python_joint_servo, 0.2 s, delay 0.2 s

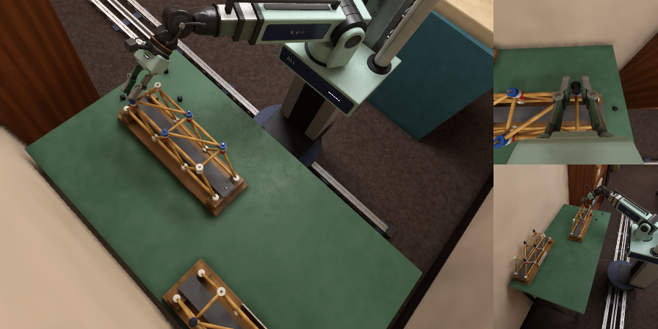R joints 29 99 31 31 -151 53 -37, 684 -251 243, 81 0 -59, 0 -100 0, 17. Torso joints 627. Base. Camera 904 271 1012, -35 -18 -92, -68 72 12
arm.servo_j([0.506, 1.727, 0.031, 0.031, -2.634, 0.920, -0.642])
arm.gripper.move(0.017)
torso.move(0.627)
base.move(0.000, 0.000, 0.000)

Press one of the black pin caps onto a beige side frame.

arm.servo_j([0.506, 1.710, 0.030, 0.030, -2.628, 0.905, -0.652])
arm.gripper.move(0.000)
